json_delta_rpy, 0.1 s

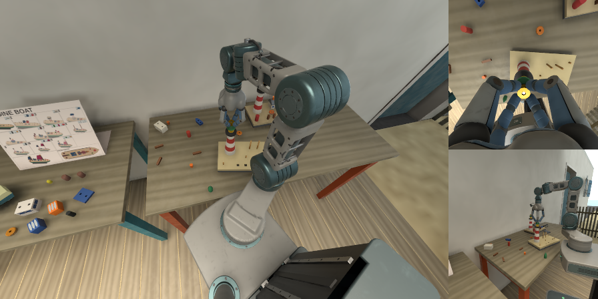R 396 -197 261, 0 0 -100, -97 -23 0, 22, tips 0 -19 158, 21 0 157, 0 22 158, -20 0 157. Base. Head -35 54. Camera -1 121 753, 48 -34 -81, -58 -82 0

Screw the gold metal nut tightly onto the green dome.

{"arm": {"position": {"x": -0.4, "y": 0.0, "z": 0.1}, "rotation": {"roll": 0.0, "pitch": 0.0, "yaw": 11.0}, "grip": 0.18, "thumb": {"thumb_x": 0.0, "thumb_y": -2.8, "thumb_z": 0.1}, "index": {"index_x": 2.7, "index_y": 0.0, "index_z": 0.2}, "middle": {"middle_x": 0.0, "middle_y": 2.5, "middle_z": 0.3}, "ring": {"ring_x": -2.6, "ring_y": 0.0, "ring_z": 0.2}}}
